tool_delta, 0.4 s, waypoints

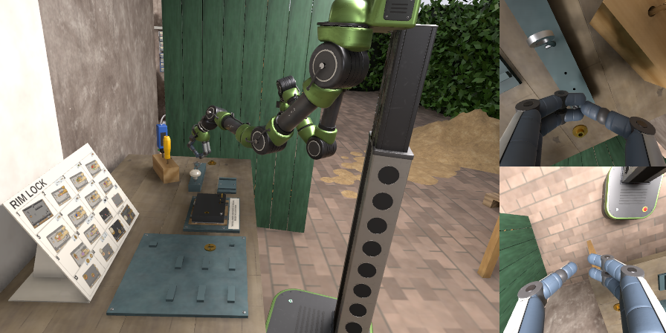R 198 434 1656, 0 100 0, -19 0 -98, 16, tips 0 -17 146, 12 16 147, -12 16 146. L -211 542 1450, -12 99 6, -88 -13 46, 0, tips 0 6 128, 12 -5 130, -12 -5 130. Base. Camera 616, 2 37 93, 100 -6 0

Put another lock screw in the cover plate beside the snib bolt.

R500500500500500500499t500500500i500500500m500499500 L512488480500501496500t500500500i500500500m500500500 B500500500
